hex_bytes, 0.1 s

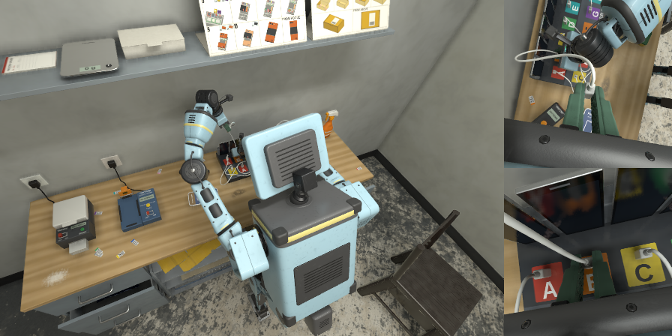R -16 1163 1022, -23 84 50, 91 1 41, 13. L -63 829 890, 38 91 17, 41 -1 -91, 10. Base. Camera 2036, 5 78 62, 100 -6 0

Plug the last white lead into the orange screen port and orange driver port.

7F080A81A800800800FF8800800800800800800FFD800800800
